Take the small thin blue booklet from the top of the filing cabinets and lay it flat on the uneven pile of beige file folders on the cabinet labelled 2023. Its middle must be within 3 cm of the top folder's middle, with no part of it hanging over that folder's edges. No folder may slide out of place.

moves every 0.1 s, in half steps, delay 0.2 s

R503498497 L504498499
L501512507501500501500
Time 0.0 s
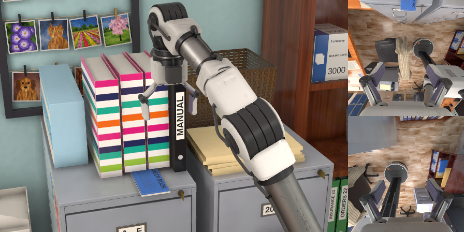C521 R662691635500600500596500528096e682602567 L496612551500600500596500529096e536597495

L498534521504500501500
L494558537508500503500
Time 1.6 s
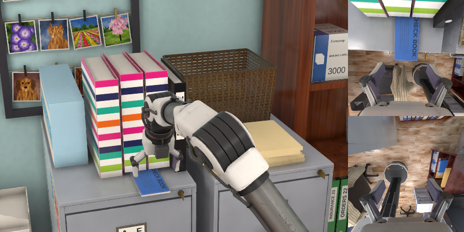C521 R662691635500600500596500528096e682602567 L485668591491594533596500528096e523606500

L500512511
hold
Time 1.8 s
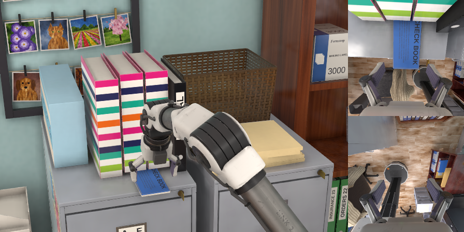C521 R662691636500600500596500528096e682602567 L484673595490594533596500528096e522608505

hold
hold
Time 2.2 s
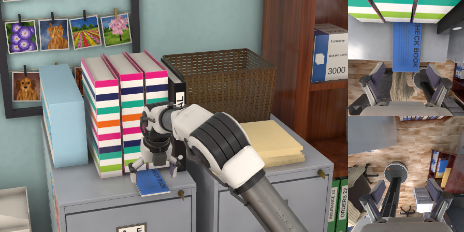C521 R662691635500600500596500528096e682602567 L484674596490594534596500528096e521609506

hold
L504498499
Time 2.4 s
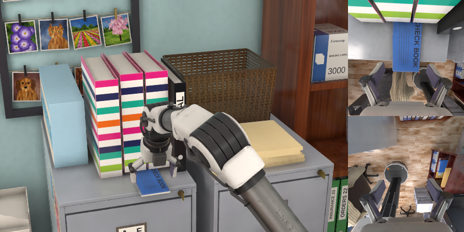C521 R662691635500600500596500528096e682602567 L484674596490594534596500528096e521609506

L506496497
L507494496
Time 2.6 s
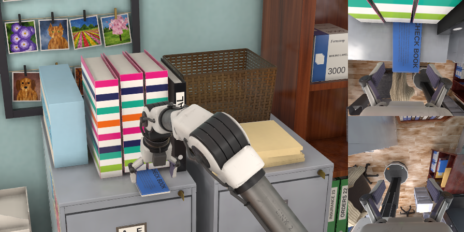C521 R662691636500600500596500528096e682602567 L484674596490594534596500528096e521609506

hold
hold
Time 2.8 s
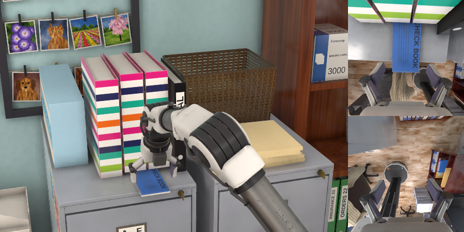C521 R662691636500600500596500528096e682602567 L484674596490594534596500528096e521609506

hold
L500504514
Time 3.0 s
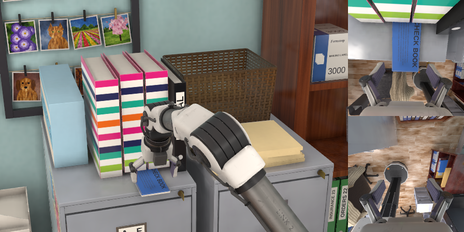C521 R662691635500600500596500528096e682602567 L484673596490594534596500528096e522609506

L497512531
L492520544
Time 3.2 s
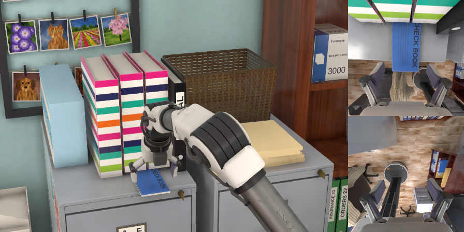C521 R662691635500600500596500528096e682602567 L484673596490594534596500528096e522609506

L492524547
L494524537
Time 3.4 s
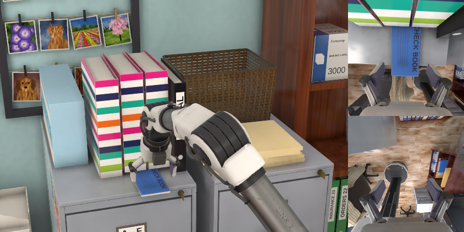C521 R662691635500600500596500528096e682602567 L483675599490594534596500528096e522610510

L497522520
L500510506
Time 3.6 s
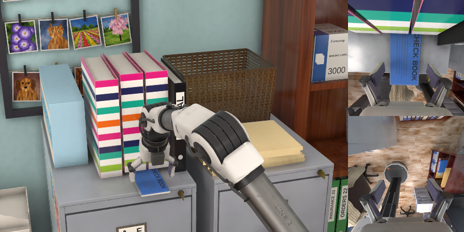C521 R662691636500600500596500528096e682602567 L482678605490594533596500528096e523612516

hold
hold
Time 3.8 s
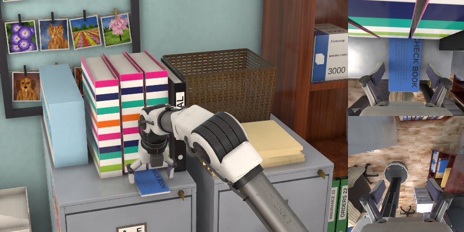C521 R662691636500600500596500528096e682602567 L481680607490594534596500528096e523614519

L504498499
hold
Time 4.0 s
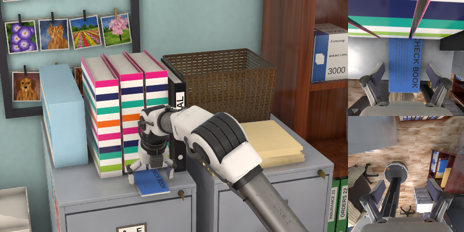C521 R662691635500600500596500528096e682602567 L481680607490594534596500528096e522614519

L503500500500502500479
hold
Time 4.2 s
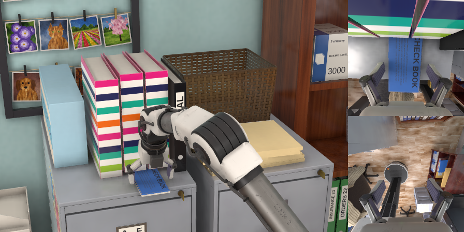C521 R662691635500600500596500528096e682602567 L481680607490594534596500528096e522614519

L504496496
hold
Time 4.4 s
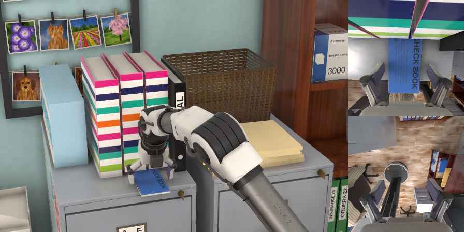C521 R662691636500600500596500528096e682602567 L481681608490594534596500528096e522614520

hold
hold
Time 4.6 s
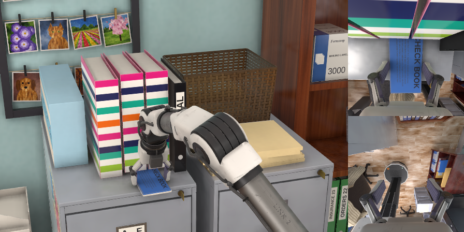C521 R662691635500600500596500528096e682602567 L481680607490593534596500527079e522614519

L504498496500500500494
hold
hold
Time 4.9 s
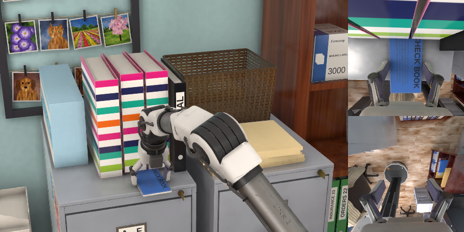C521 R662691636500600500596500528096e682602567 L481681607490593534596500527079e522614519

hold
hold
L510496482
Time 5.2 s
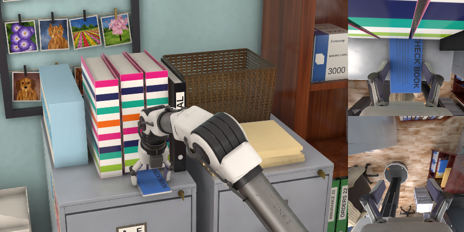C521 R662691636500600500596500528096e682602567 L481681607490593534596500528079e522614519

L513494468
L519494451500500500500
L522490439
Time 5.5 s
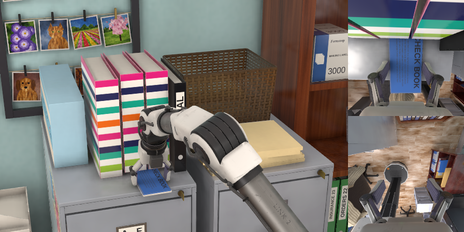C521 R662691636500600500596500528096e682602567 L481681607490593534596500528079e522613518

L538480430
L552464433
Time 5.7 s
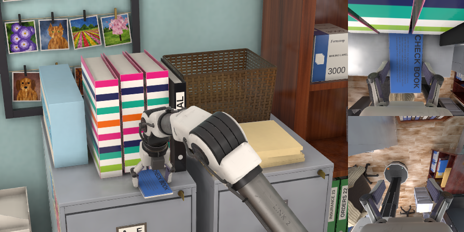C521 R662691636500600499596500528096e682601567 L482681605490593535596500528079e521612513

L568448464
L582434501
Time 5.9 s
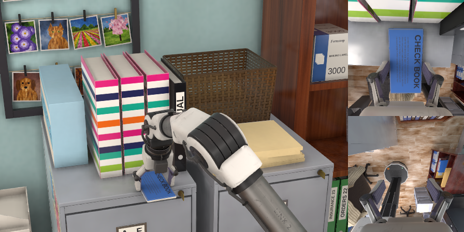C521 R662691635500600500596500528096e682601567 L485679597490593535596500528079e521609506

R504502504 L590428527
L596432532500502500500
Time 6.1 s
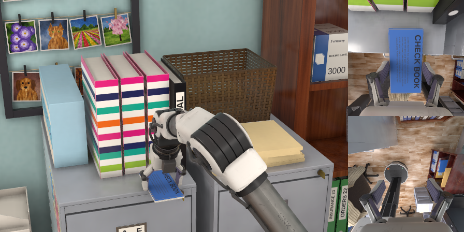C521 R662691634500600500596500528096e682602567 L491675591490593535596500528079e523606500

L601446530
L604462527501502499500
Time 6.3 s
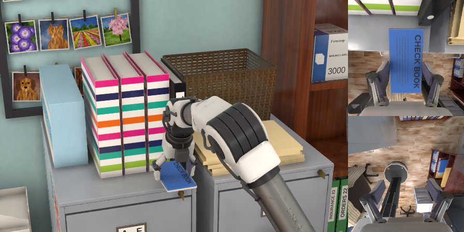C521 R662691635500600500596500528096e682602567 L500668594490593534596500528079e531601502

R502496493 L604478532
L604490544500504497500
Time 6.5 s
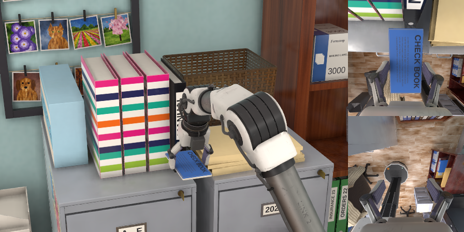C521 R662691636500600499596500528096e682602567 L508663597489593534596501527079e541597504

L595498563
L582498582
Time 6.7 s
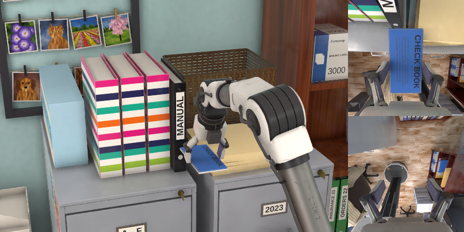C521 R662691635500600500596500528096e682602567 L518660599489593534596501527079e550594507

L567498594
L552498600
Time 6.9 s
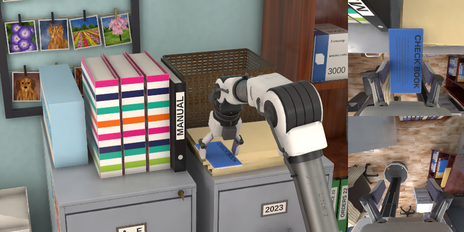C521 R662691635500600500596500528096e682602567 L528659604490594534596501526079e559594514

L541498602504504499500
L538498605
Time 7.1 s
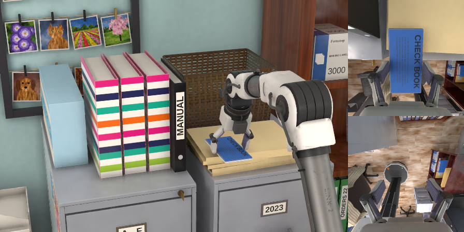C521 R662691636500600500596500528096e682602567 L537659615490594533597501526079e565596522

L537498607
L537500607
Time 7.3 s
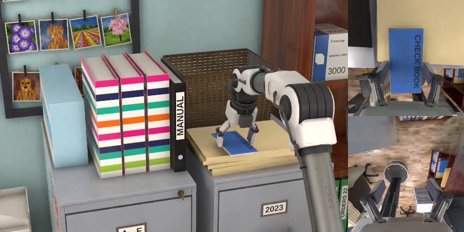C521 R662691636500600500596500528096e682602567 L542659626491594533597501525079e568600531

L536508597
L529518578
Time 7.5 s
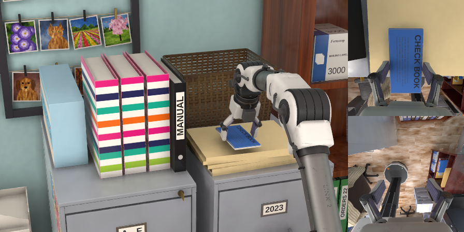C521 R662691635500600500596500528096e682601567 L545659637491594534597500525079e569607541

L518524544
L508528514
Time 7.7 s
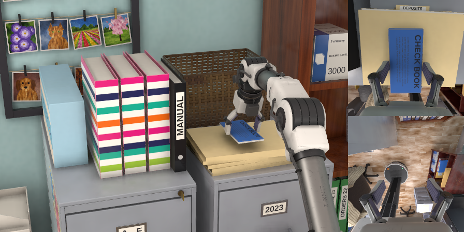C521 R662691636500600500596500528096e682602567 L549660647491594534597500525079e569616551

L503522497
L500516492
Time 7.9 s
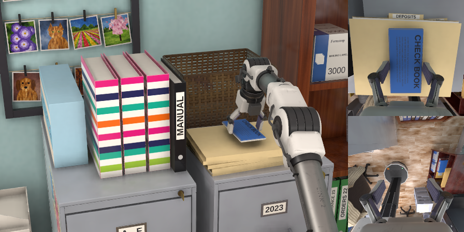C521 R662691636500600500596500528096e682601567 L551663653491594534597500524079e569623556

L500510494
hold
